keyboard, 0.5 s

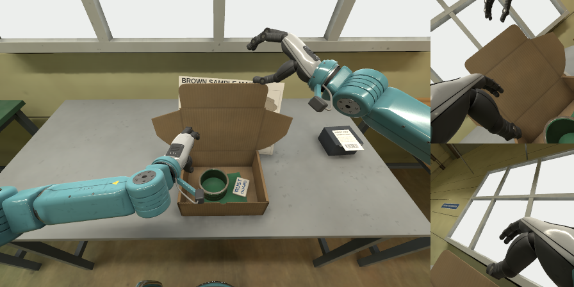R 97 204 442, -75 48 46, -19 -82 55, 60, tips 15 9 124, 21 84 125, 4 84 125. L -66 428 346, 15 85 50, -12 52 -85, 82, tips 15 1 124, 21 -95 125, 4 -96 125. Base. Head 0 48. Camera 1466, 0 74 67, 100 0 0

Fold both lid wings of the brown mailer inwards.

R> a25 r16 w35 i7 e1 j6 L> a97 r40 w41 i17 q2 l6
